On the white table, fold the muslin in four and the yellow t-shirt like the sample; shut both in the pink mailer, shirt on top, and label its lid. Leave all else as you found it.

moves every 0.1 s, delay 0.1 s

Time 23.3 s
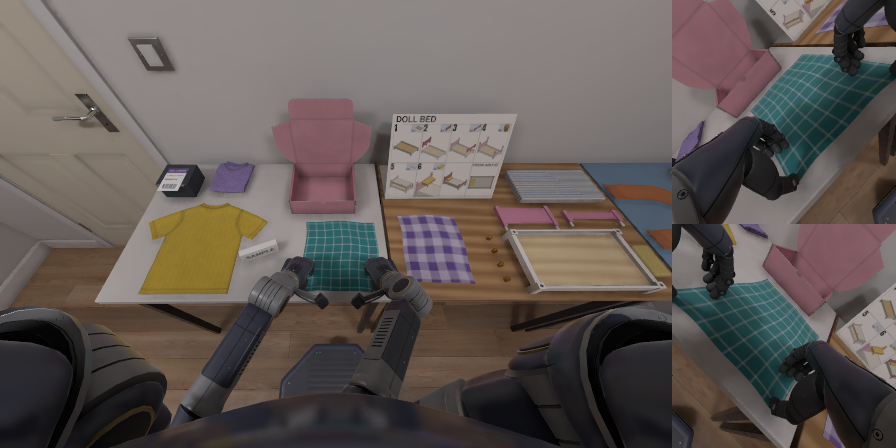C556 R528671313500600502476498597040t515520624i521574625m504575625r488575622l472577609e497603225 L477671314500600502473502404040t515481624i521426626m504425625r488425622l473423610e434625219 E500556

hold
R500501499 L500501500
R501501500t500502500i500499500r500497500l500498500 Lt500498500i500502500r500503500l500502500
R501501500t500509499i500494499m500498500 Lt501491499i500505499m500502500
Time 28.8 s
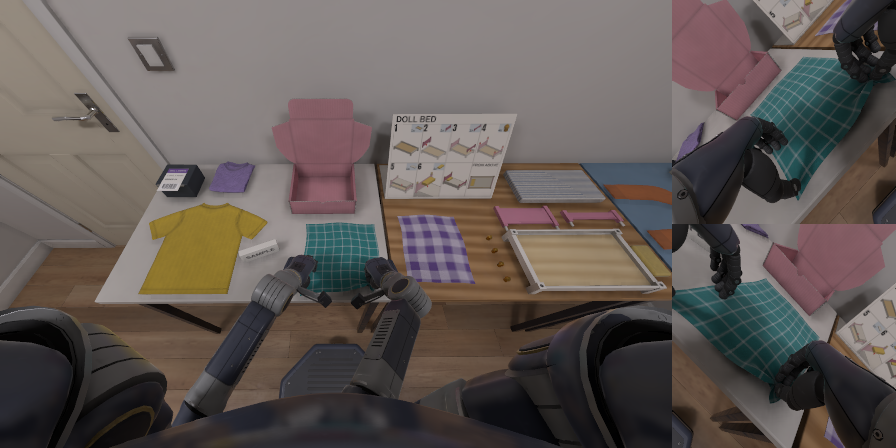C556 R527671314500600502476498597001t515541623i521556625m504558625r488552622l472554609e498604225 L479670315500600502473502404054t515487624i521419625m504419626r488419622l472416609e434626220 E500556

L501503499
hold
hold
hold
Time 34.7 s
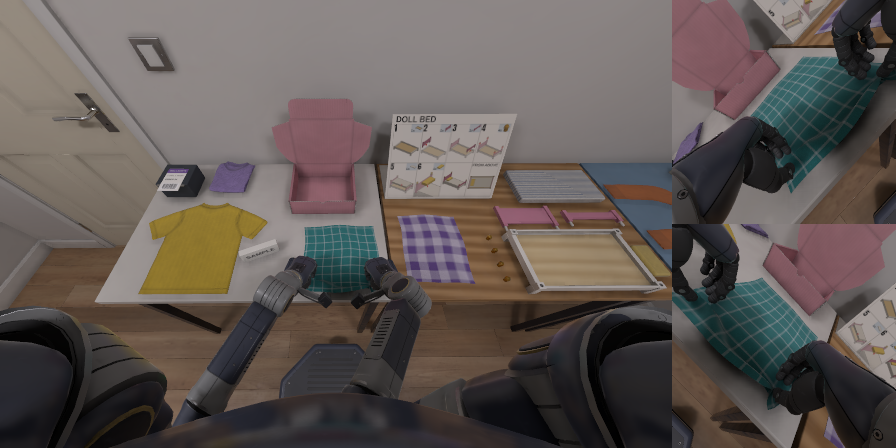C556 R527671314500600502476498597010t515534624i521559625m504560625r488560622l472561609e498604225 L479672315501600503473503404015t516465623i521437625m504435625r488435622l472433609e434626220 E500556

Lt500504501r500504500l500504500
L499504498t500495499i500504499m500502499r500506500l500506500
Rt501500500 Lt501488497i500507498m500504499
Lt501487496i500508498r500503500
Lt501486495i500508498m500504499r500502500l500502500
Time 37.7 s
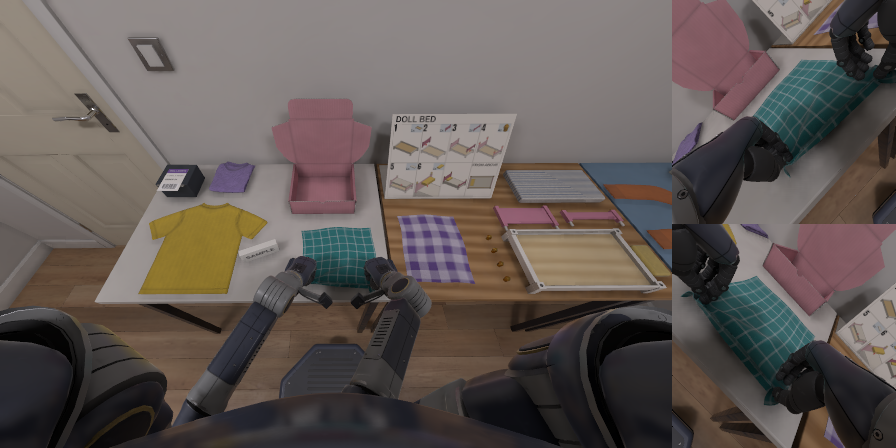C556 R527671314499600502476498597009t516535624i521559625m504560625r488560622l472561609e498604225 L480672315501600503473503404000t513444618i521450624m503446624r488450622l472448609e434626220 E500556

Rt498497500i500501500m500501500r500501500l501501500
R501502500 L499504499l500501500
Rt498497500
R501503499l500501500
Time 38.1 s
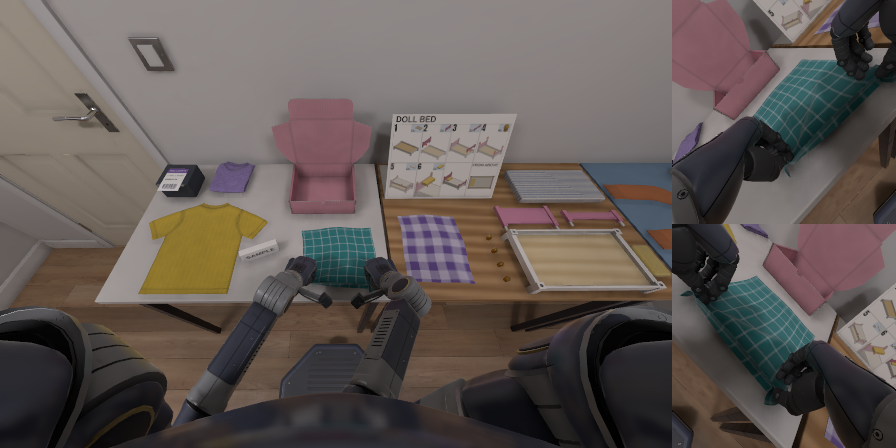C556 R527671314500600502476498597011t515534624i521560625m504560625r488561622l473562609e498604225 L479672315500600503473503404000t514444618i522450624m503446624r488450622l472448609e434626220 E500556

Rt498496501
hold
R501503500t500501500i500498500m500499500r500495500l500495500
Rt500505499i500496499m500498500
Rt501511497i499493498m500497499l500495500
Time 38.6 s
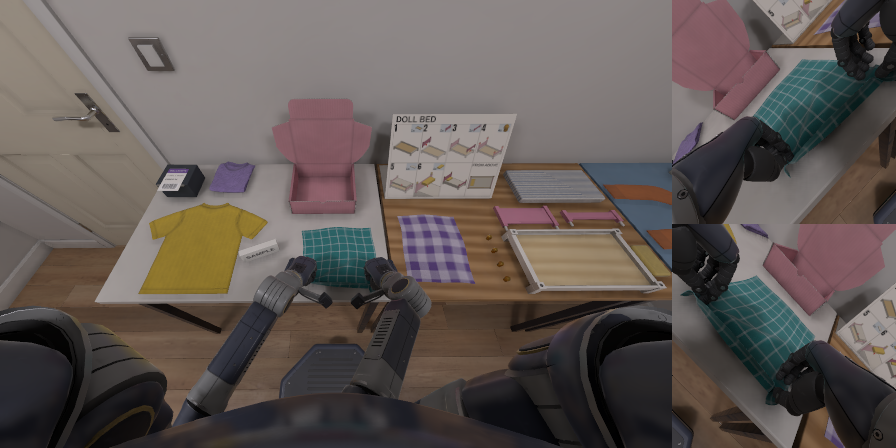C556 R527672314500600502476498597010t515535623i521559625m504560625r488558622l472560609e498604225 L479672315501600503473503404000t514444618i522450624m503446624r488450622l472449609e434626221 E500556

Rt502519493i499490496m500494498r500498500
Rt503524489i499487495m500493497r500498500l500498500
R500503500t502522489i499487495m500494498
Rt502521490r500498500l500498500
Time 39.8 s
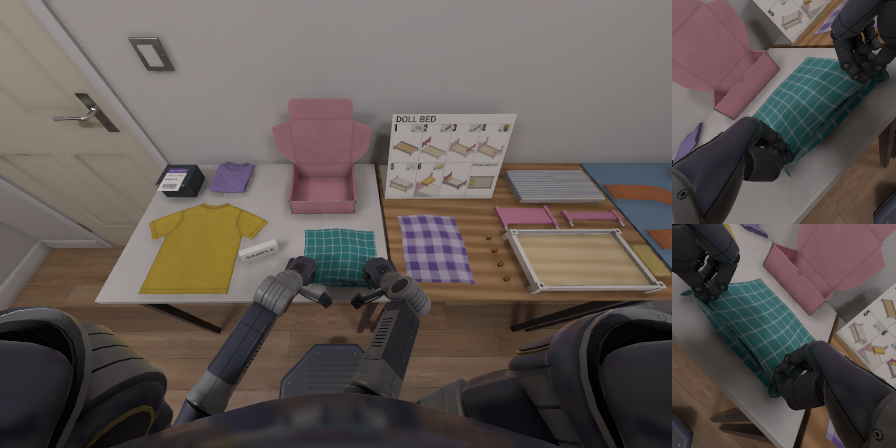C556 R527672314499600502476498597000t516547621i524552624m504552623r488551622l472553609e498604225 L479672315500600503473503404000t514444618i522450624m503446624r488450622l472449609e434626221 E500556

Rt505525486i497483493
Ri498482492r500499500
Rt504526485m500491496l500499500
Rr500499500
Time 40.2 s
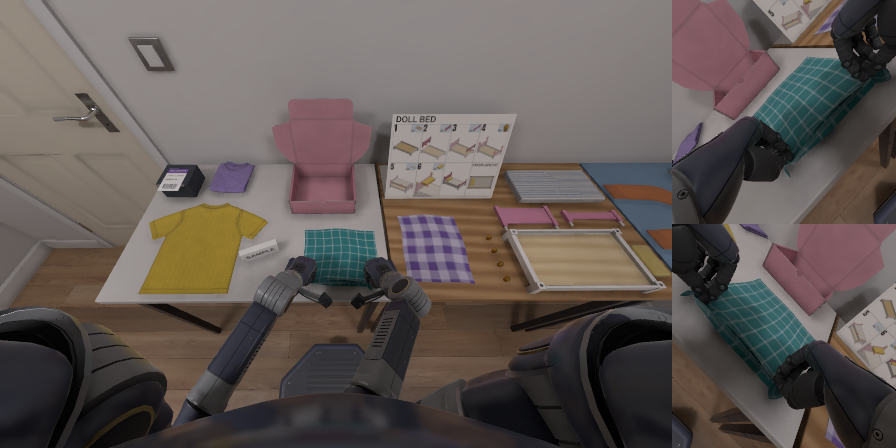C556 R527672314499600502476497597000t515547621i522552625m504553624r488550622l472552609e498604225 L479672315500600503473503404000t514444618i522450624m503446624r488450622l472449609e434626221 E500556

Ri499481491
R503504500
R503503500r500499500 L499502499
R503501500t506527485 L499500499
R502498500 L499498500
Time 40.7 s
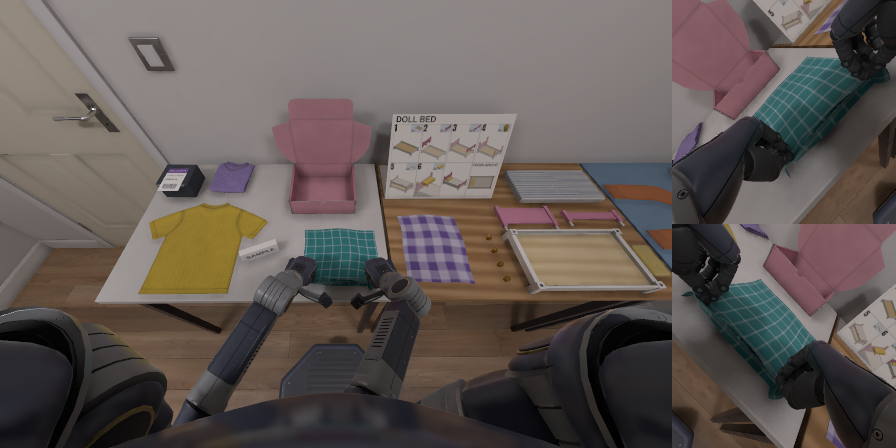C556 R527672314499600502475498597000t513547621i520553625m503553624r488549622l472551609e498604225 L479672315500600503473503404000t514444618i522450624m503446624r488450622l472449609e434626221 E500556

R502495501 L499494500
R502492501 L499492500
R502491500 L499492500
R501491500 L499492501
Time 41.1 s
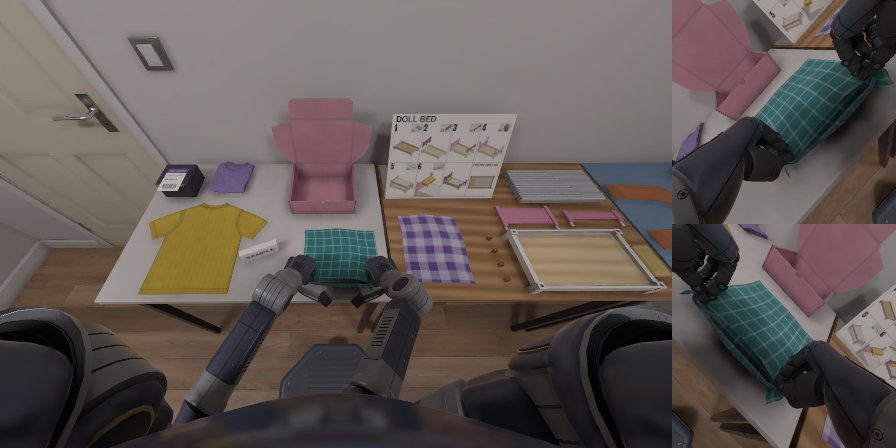C556 R527669314500600502475498597000t513548621i520553625m503553624r488548622l472551609e498603225 L479669315500600502473502404000t514444618i522450624m503446624r488450622l472449609e434626220 E500556

R502492501 L499491501
R502492502 L500491501
R501492503 L500492502
R501492503e497498505 L499492502
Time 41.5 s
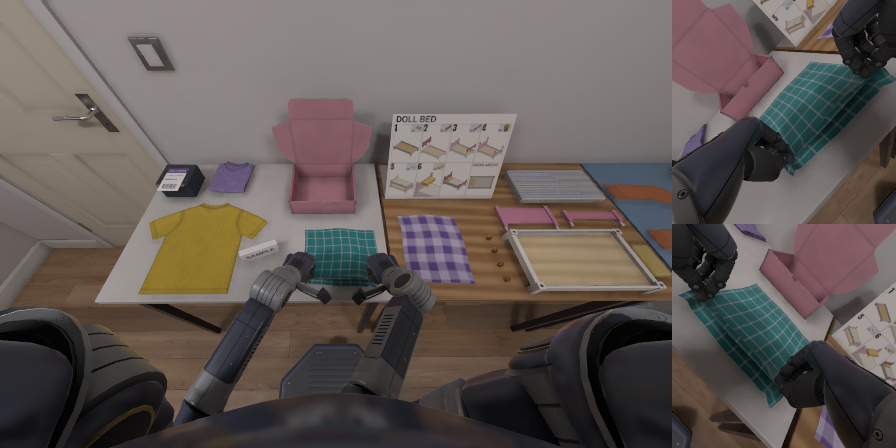C556 R528666315500600502476498597000t513548621i520553625m503553624r488548622l472551609e497603225 L479666316500600502473502404000t514444618i522451624m503446624r488450622l472449609e435626221 E500556

R502493502 L499492502
R501494502 L499495502
R501496501 L499497501
hold
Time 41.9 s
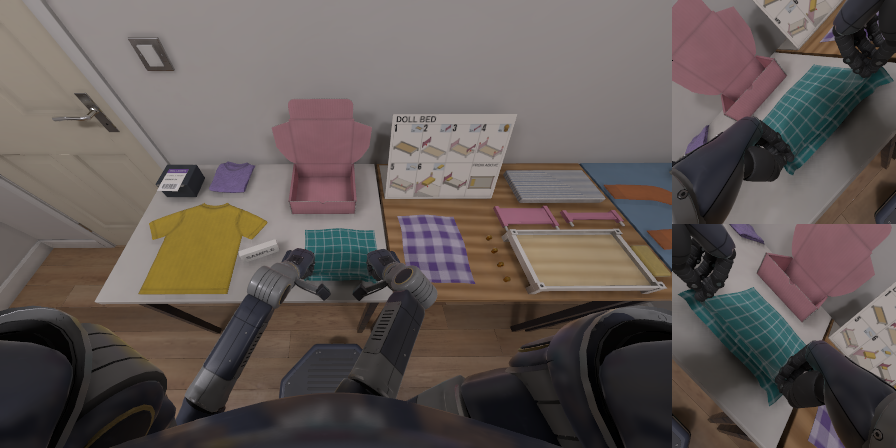C556 R528663316500600502476498597000t513548621i520553625m503553624r488548622l472551609e496603227 L479663317500600502473502404000t514444618i522451624m503446624r488450622l472449609e436627222 E500556

L500499499
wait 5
R501501501 L500501501
R502503503 L499503503
R502505505 L499505505
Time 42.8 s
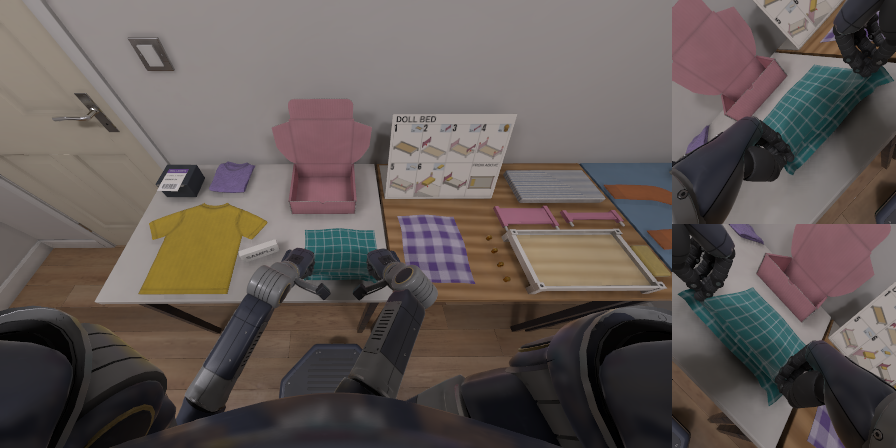C556 R528663316500600502476498597000t513548621i520553625m503553624r488548622l472551609e496603227 L478663317500600502473502404000t514444618i522451624m503446624r488450622l472449609e436627223 E500556

R502506505l500499500 L499506505
R503506504 L499506504500501500500
R503507503 L499507503
R502507502 L499507502
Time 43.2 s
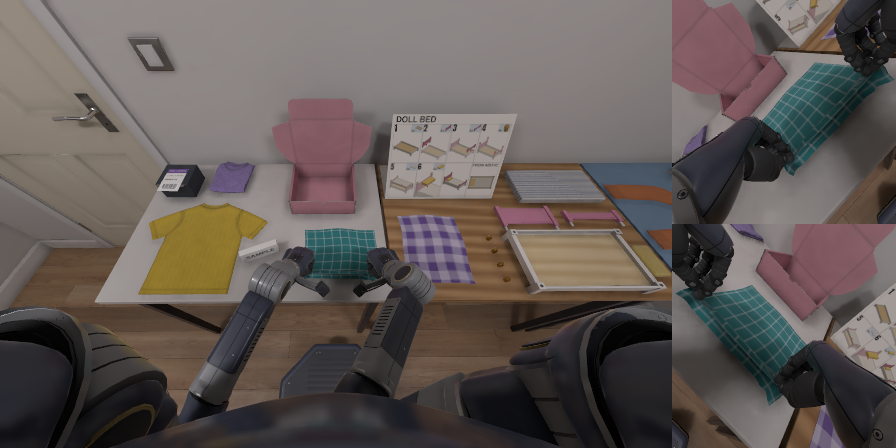C556 R528666319499600502475498597000t513548621i520553625m503553624r488548622l472550609e498605229 L478666319501600502473502404000t514444618i522451624m503446624r488450622l472449609e437627224 E500556

R502508501 L499507501
R502507501 L499507500
R502505500t506526485 L499506500
R502503499t505518491i499486494m502494498r500503500l500503500 Lt504491494i498509495m501506497r500498500l500497500
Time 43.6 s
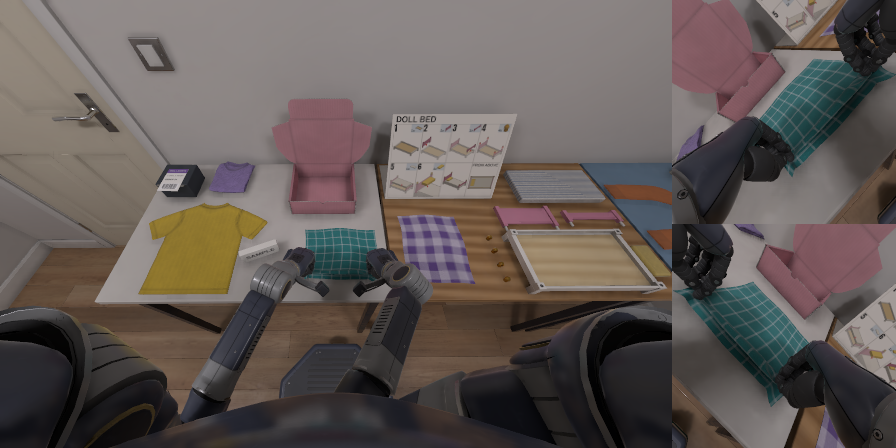C556 R528669320499600502475498597000t513548621i520553625m503553624r488548622l472550609e499606230 L478669320501600502472502404000t514444618i522450624m503446624r488450622l472449609e437627224 E500556

R502501499t503501499i500497498m502501500r500508500l500506500e499500501 Lt502507502i499499499m501500499r500493500l500495500
Rt502488503i501505500m501505501r500510500l500510500e498499501 Lt501520506i500492501m501496501r500490500l500493500
Rt501486503i501506500m500506501r500508500l500507500 Lt501522507i500490502m501495501
Rt502487502i500505500m500504500r500505500l500506500 Lt502526507i500490502m501495501l500494500
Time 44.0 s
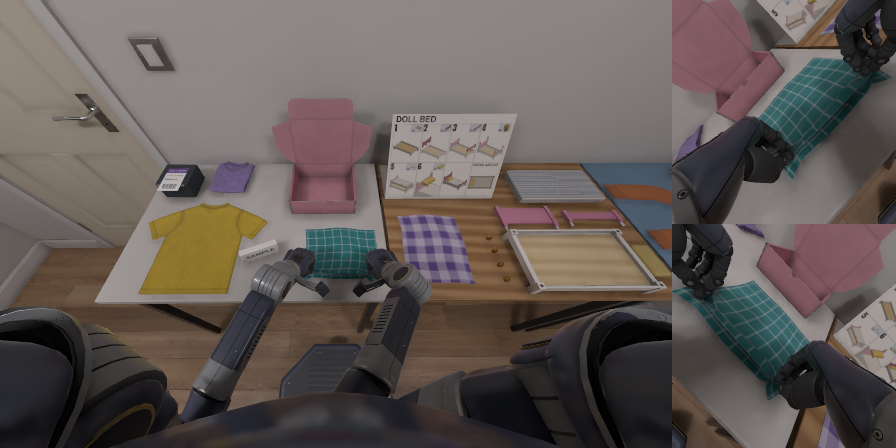C556 R529670320500600502476498597000t514544622i521556625m504556625r488555622l472556609e499606230 L478670320501600502472502404000t514446618i522449623m503444624r488444622l472444609e437627224 E500556

Rt500495501i500502501m500502500 Lt503525506i500492502
Lt501505501i499499500m500499500
Rt500497500i500504500m500504500r500505500l501505500 Lt500502500i499496500m500496500r500495500l500494500
R500498499l501505500 L501498499t499499499
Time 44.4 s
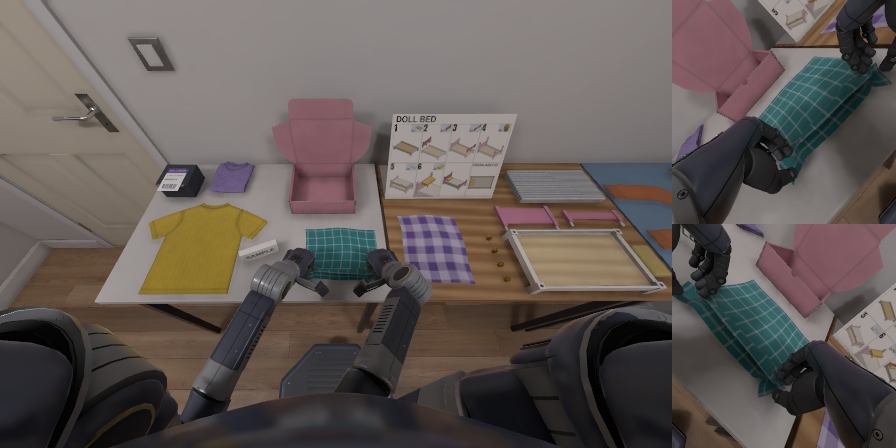C556 R529670320500600502476498597012t515533625i521560626m504560625r488560622l472562609e499606230 L478670320500600502472502404018t516472625i522440625m504439625r488440622l472438609e437627224 E500556

R500496499t500498500i500503500r500503500l500503500 L501496499i500496500m500496500r500495500
R500494499t500494500i500506500m500506500r500505500l500506500 L501494499t500504500i500495500m500495500r500495500l500495500
R500493499t500496500i500503500m500504500r500503500l500504500 L501492499
R501490500t500496500i500504500m500504500r500504500l500504500 L500489500i500497500r500497500
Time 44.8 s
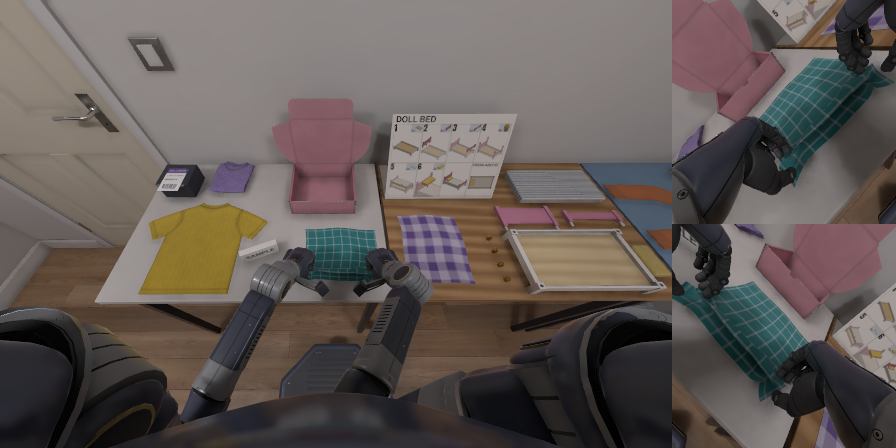C556 R529668320500600502476498597021t515529625i521565626m504565625r488565622l472567609e498606230 L478669320500600502472502404022t515472624i521435625m504434625r488434622l472432609e437627224 E500556

R502486502t500498500m500502500r500503500l500502500 L499486502t500502500i500498500m500498500r500498500l500498500
R502480504t500498500i500502500e496497506 L499481504m500499500
R502476505500499500500e495497509 L499476505
R502476507500496500500e499503511 L499476506500503500500
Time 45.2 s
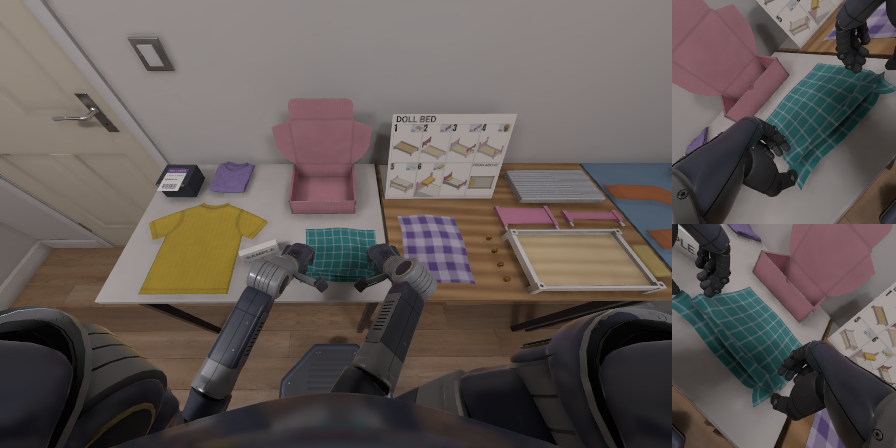C556 R529662321500600502476498597029t515525624i521569626m504569625r488570622l472571609e497605231 L477663321500600502472502404029t515475624i521431625m504431625r488431622l472429609e438628226 E500556

R503478508500493500500e505509514 L499478508500507500500
R503480508500491500500e508512517 L498479509499509500500
R503481509499490500500 L498480509499510500500
R503482510499490500500 L498482510499511500500
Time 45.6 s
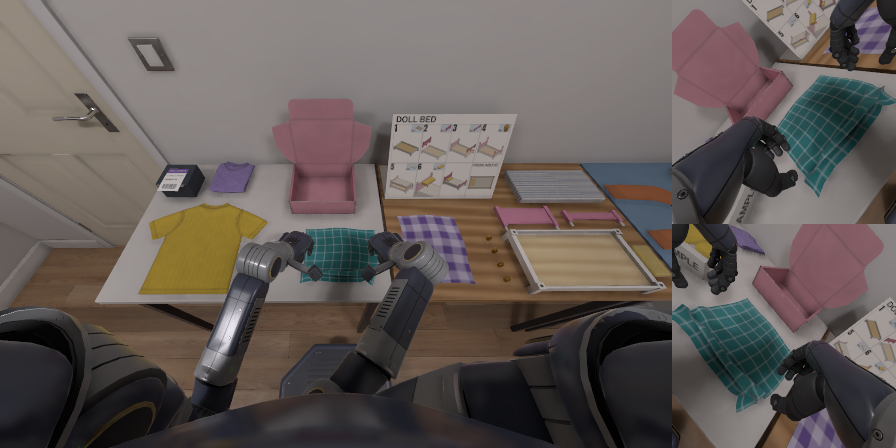C556 R530653324500600502467498594030t515525624i521569626m504569625r488570622l472571609e499608237 L477653325501600501464501407030t515475624i521431625m504431625r488430622l472428609e442630232 E500556

R503484510499490500500 L498483510499510500500
R502488508499491500500 L499487509499508501500
R502492505500494500500 L499492506500506501500
R501496502500497500500 L499496502500503500500
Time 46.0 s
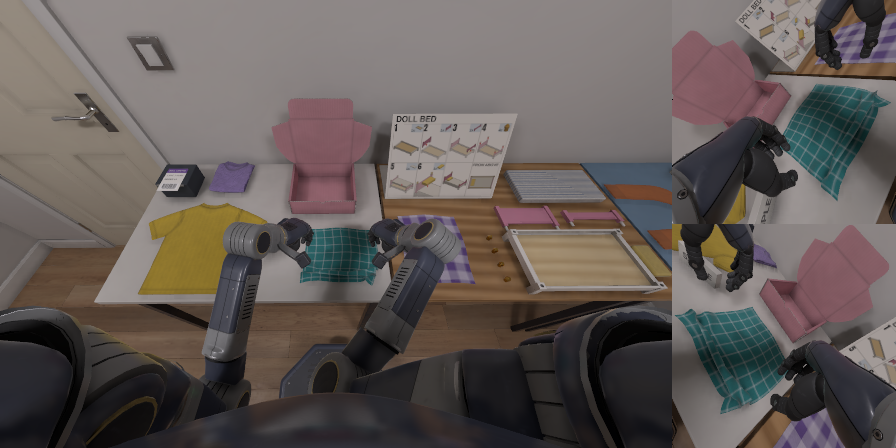C556 R531646329501600500453500588030t515525624i521569626m504569625r488570622l472571609e504613247 L476646329500600500451500413030t515475624i521431625m504431625r488430622l472428609e447631242 E500556

R501498500
L501499499
hold
hold
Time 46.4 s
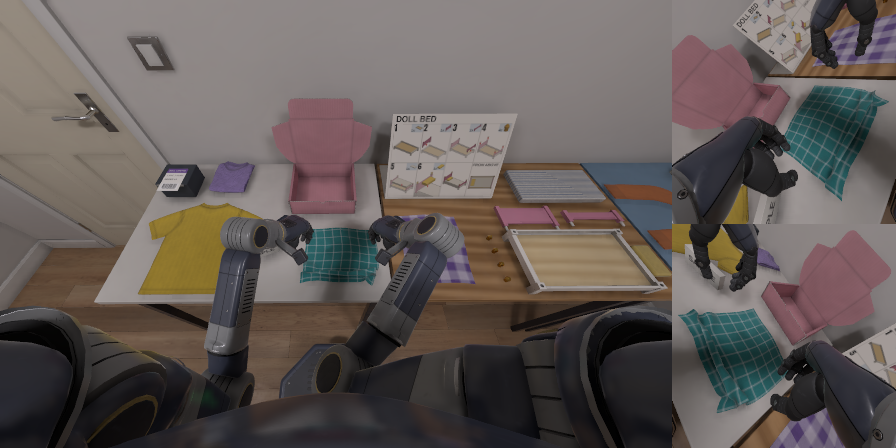C556 R531645330501600500451501587030t515525624i521569626m504569625r488570622l472571609e505614249 L475645330500600500449500414030t515475624i521431625m504431625r488430622l472428609e448631243 E500556

hold
Rt500499500i500502500
Rt500491502i499511502m500491494r500495497l500499500
Rt500478502i497524502m501478477r501478485l503486495
Rt500470499i495530498m502477462r502472467l506472480
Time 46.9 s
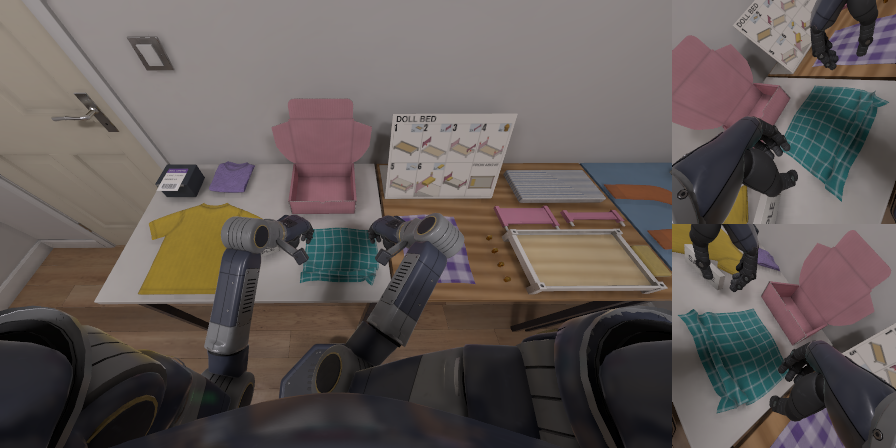C556 R531645330501600500451500587036t515519626i521577627m504563621r488566620l473570609e505614249 L476645330500600500449500414030t515475624i521431625m504431625r488430622l472428609e448631244 E500556

Rt500473497i495523496m501487463r502478454l506471463
Ri498512496m500496477r501493464l503484460
Ri499507498m501500488r500500480l501496473
Rm501499494
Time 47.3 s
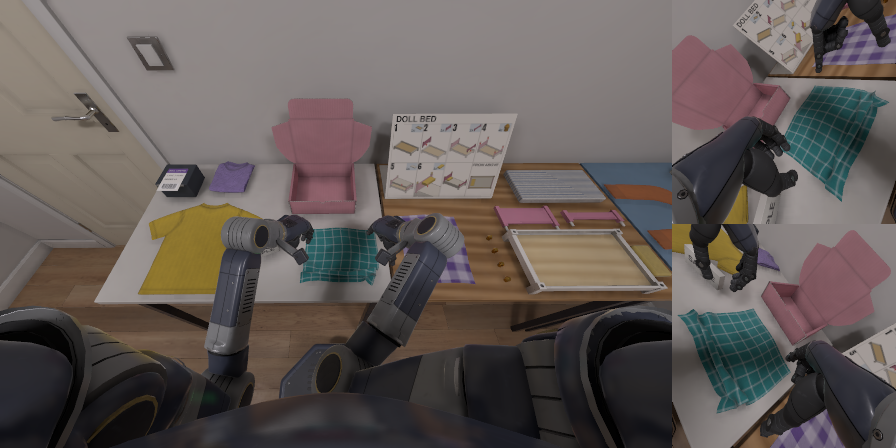C556 R531645330501600500451500587069t515489623i516603625m505544579r490540571l479538567e505614249 L476645330500600500449500414030t515475624i521431625m504431625r488430622l472428609e448631243 E500556

Rl500500496
Rr500500499
Rm500500499 Lt500501500i500498501m500501500
Rl500500499 Lt500509501i499489502m500509494r500505497l501501500
Lt500522502i497477502m501522477r501521485l503514495
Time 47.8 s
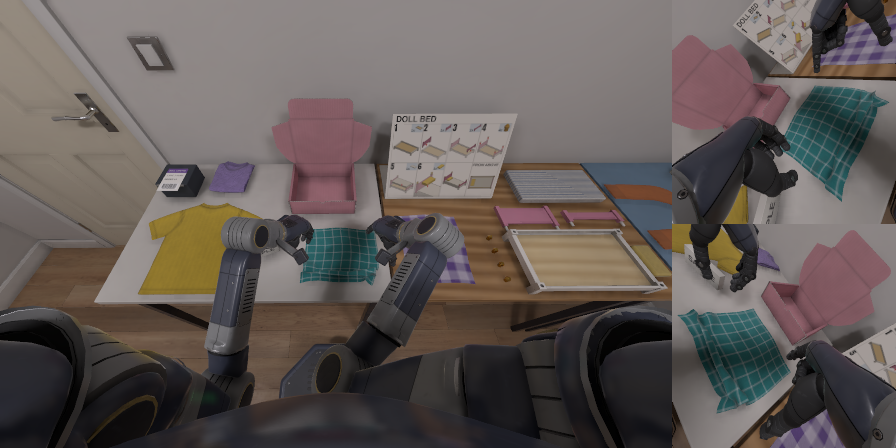C556 R531645330501600500451500587072t515488623i516606624m506543574r490540566l478539560e505614249 L476645330500600500449500414031t515476624i521429626m504432625r488431622l472428609e448631243 E500556

Lt500531499i495470498m502522462r502527467l507530479
Lt500527497i495476496m502513463r502522454l506530462
Lm501502476r501507464l504515461
Lm500502490r501501480l500502476
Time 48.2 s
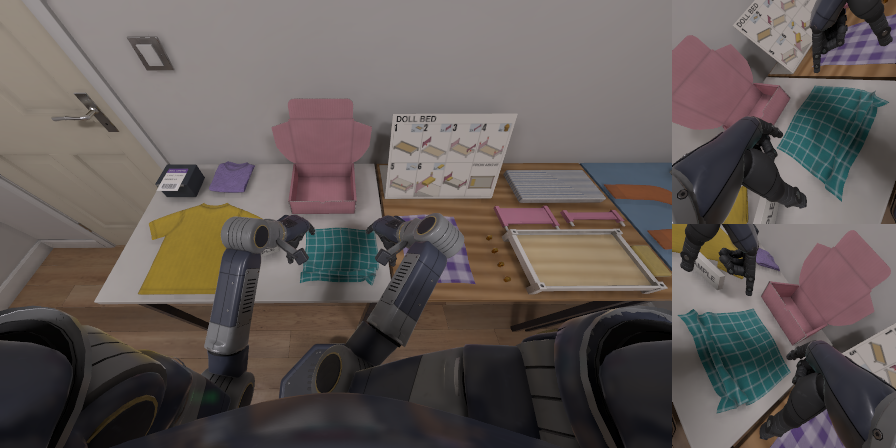C556 R531645330501600500451500587072t515488623i516606624m506543574r490540566l478539560e505614249 L476645330500600500449500414067t515508624i516397625m506456583r490461579l479461579e448631243 E500556

Lm500501494l500500491
Lr500500498l500500498
Lr500500498l500500498
R500500499
R500501498 Lr500500499l500500498
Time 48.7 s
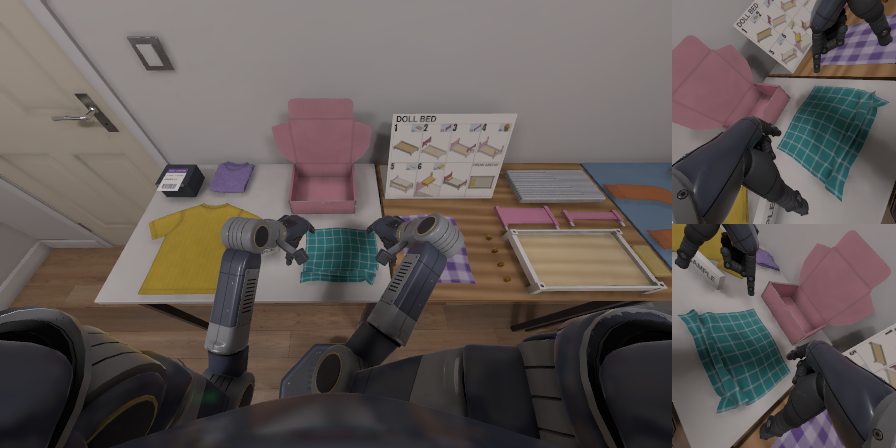C556 R531645330501600500451500587072t515488623i516606624m506543574r490540566l478539560e505614249 L476645330500600500449500414072t515512623i515394624m506456575r490460567l479461563e448631243 E500556

R500502496500499500500 Ll500500498
R500504493500498499500
R500507490499497498500
R501509487499496498500
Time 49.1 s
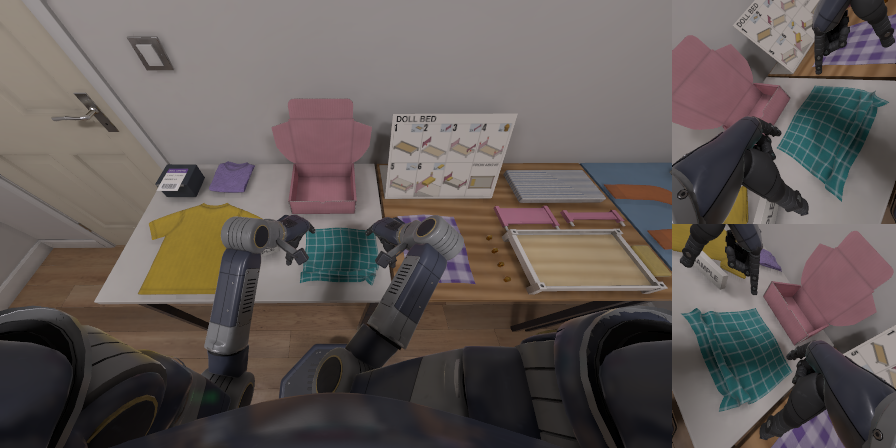C556 R531646328501600500450501586072t515488623i516606624m506543574r490540566l478539560e505614247 L476645330500600500449500414072t515512623i515394624m506456574r490460566l478461560e448631243 E500556

R502511485499495497500
R503512483498494496500
R505513481498494495500e510506482
R507513481499493495500e513507480
